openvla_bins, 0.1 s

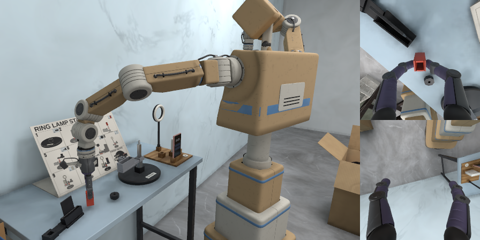R 397 -275 1532, -3 97 25, -77 14 -62, 126, tips 0 -74 146, 0 74 147. L -330 267 918, -2 97 25, -42 -24 88, 18, tips 0 17 144, 0 -17 145. Base. Camera 555, 3 -97 -25

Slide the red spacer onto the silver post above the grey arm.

128 128 128 128 128 128 255 128 128 128 128 128 128 135 110 136 128 120 126 6 128 128 128 128 128 128 128 128 128
